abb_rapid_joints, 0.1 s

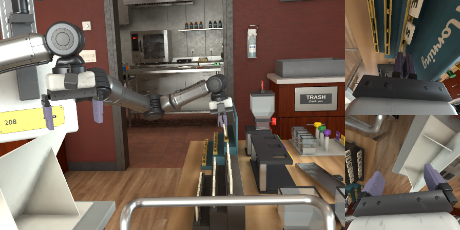R joints 103 6 -84 72 -80 101 -112, 552 45 357, 0 0 -100, 0 -100 0, 94. L joints -51 49 79 99 65 -105 -70, 121 750 172, 8 11 -99, 57 81 13, 5. Torso joints 280. Base. Camera 1329 -110 508, -87 45 -19, 46 88 -5
T_ROB_R: MoveAbsJ [102.9,5.6,-84.0,72.2,-79.8,100.6,-111.7], vmax, fine, tool0;
T_ROB_R: g_MoveTo 94.0;
T_ROB_L: MoveAbsJ [-51.2,48.8,78.9,99.1,64.8,-104.6,-69.7], vmax, fine, tool0;
T_ROB_L: g_MoveTo 4.9;
Set_torso [280.0];
Set_base [0.0,0.0,0.0];

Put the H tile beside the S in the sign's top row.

T_ROB_L: MoveAbsJ [-51.0,48.6,78.3,98.6,64.2,-103.5,-70.3], vmax, fine, tool0;
T_ROB_L: g_MoveTo 0.0;
